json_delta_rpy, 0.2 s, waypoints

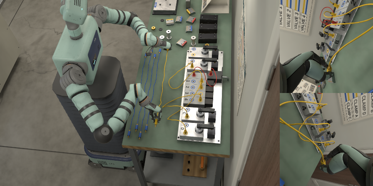R 428 -259 113, 1 -46 -89, 100 -4 4, 3, tips 12 29 105, 13 51 106, 6 37 55. L 427 258 111, 1 46 -89, -100 -4 -4, 3, tips 12 -29 104, 13 -51 106, 5 -37 56. Base. Camera 687 -1132 1615, -20 56 -80, 98 16 -13

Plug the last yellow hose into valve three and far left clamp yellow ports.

{"right": {"position": {"x": 64.9, "y": 75.9, "z": 74.2}, "rotation": {"roll": 25.5, "pitch": -2.9, "yaw": -4.6}, "grip": 0.00, "thumb": {"thumb_x": 2.0, "thumb_y": 8.0, "thumb_z": -2.0}, "index": {"index_x": 1.0, "index_y": -8.0, "index_z": -3.0}, "middle": {"middle_x": -0.1, "middle_y": 0.0, "middle_z": 0.1}}, "left": {"position": {"x": 51.6, "y": 11.0, "z": 73.9}, "rotation": {"roll": -25.5, "pitch": -3.1, "yaw": 4.9}, "grip": 0.00, "thumb": {"thumb_x": 1.3, "thumb_y": -5.9, "thumb_z": -1.3}, "index": {"index_x": 1.2, "index_y": 6.1, "index_z": -1.9}, "middle": {"middle_x": -0.1, "middle_y": 0.1, "middle_z": -0.3}}, "base": {"forward": 0.7, "left": 0.7, "turn_left": 0.0}}
